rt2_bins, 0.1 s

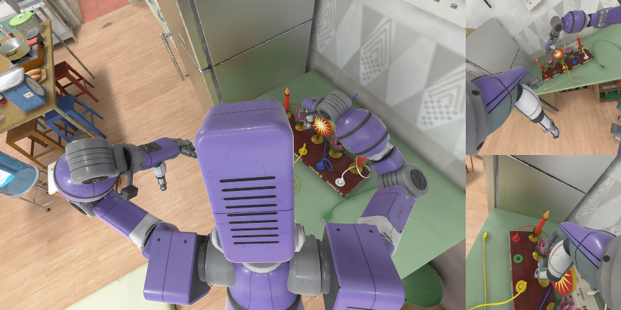R 587 -145 209, -1 14 -99, 99 12 0, 12, tips 17 27 106, 17 66 107, 6 43 74, -10 40 66. L 267 217 429, 0 0 -100, -82 57 0, 96, tips 15 12 123, 21 -106 124, 4 -106 125, -13 -107 122. Base. Camera 28 -32 924, 49 19 -85, 8 -98 -17

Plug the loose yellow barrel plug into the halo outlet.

0 128 143 121 130 129 117 221 128 128 128 128 128 128 128 128 128 128 128 128 128 128 128 128 128 128 0 128 128 128 128 128 128 128 128 128 128 128 128 128 128 128
